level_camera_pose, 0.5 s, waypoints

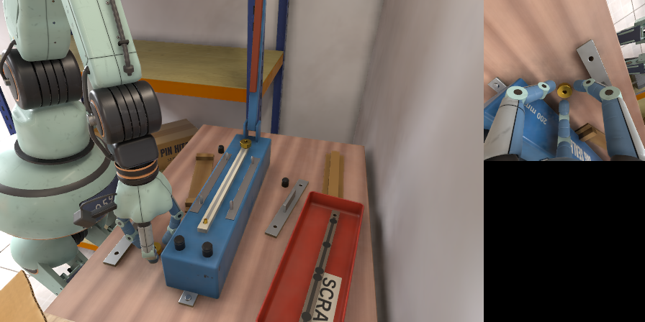R -152 431 398, 0 100 0, -20 0 98, 34, tips 0 -25 147, 22 13 147, -22 12 147. Base. Camera 453, 0 54 84, 100 -1 0
R462608350500600500480500598034t500500500i500500500m500500500 B500500500

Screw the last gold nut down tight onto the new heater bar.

R462609350500600500480500598022t500505500i495497500m505497500
